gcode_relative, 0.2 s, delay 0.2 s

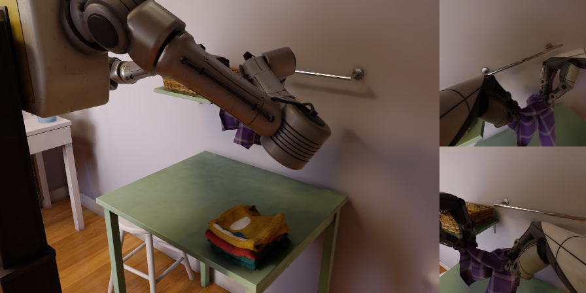R 625 -178 370, 6 56 -83, 97 15 18, 0, tips 16 38 135, 26 53 135, 4 53 136, -11 51 131. L 596 -82 393, 23 -32 -92, -97 1 -24, 0, tips 18 -45 135, 26 -56 136, 6 -54 137, -11 -51 131. Base. Camera -352 -831 662, 72 59 -36, 64 -77 0

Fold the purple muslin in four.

T1 G91 G1 X0.0 Y0.0 Z0.0 A0.0 B0.0 C0.0 S6.0
T1 M100 (thumb) -5.8 -37.9 12.9
T1 M100 (index) 6.5 35.1 10.1
T1 M100 (middle) 0.5 30.9 6.3
T1 M100 (ring) -1.0 30.0 4.0
